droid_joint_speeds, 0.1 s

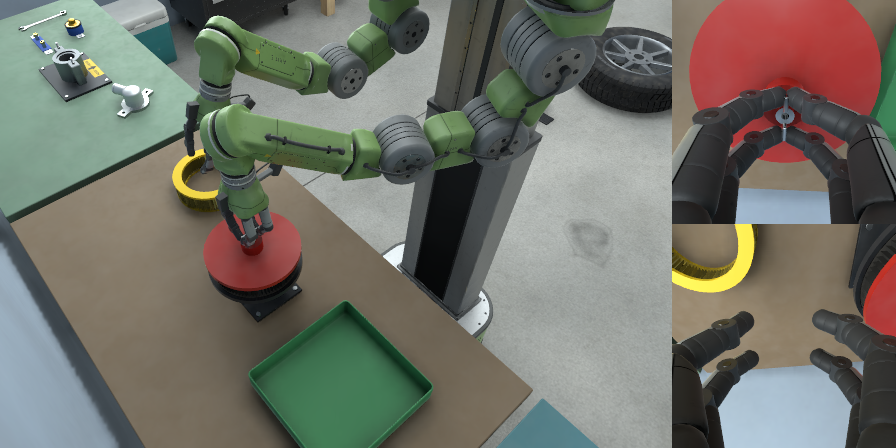R joints 5 -25 83 70 126 140 36, 517 -239 218, 32 -3 -95, 9 100 0, 45, tips 18 -31 147, 18 30 147, -18 30 147, -18 -31 147. L joints -27 19 55 41 116 152 56, 548 -39 184, 1 -1 -100, -5 100 -1, 0, tips 19 8 145, 18 -5 145, -18 -6 146, -18 7 145. Torso joints 784. Base. Camera 828 555 983, -41 -49 -77, -77 64 0

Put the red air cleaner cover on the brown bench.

[0.00, 0.00, 0.00, 0.00, 0.00, 0.00, 0.00, 0.64, 0.000, 0.000, 0.000, 0.000, 0.000, 0.000, 0.000, 0.000, 0.000, 0.000, 0.000, 0.000, 0.01, -0.03, 0.03, 0.05, -0.02, 0.04, 0.07, 1.00, 0.000, 0.000, 0.000, 0.000, 0.000, 0.000, 0.000, 0.000, 0.000, 0.000, 0.000, 0.000, 0.000, 0.000, 0.000, 0.00]
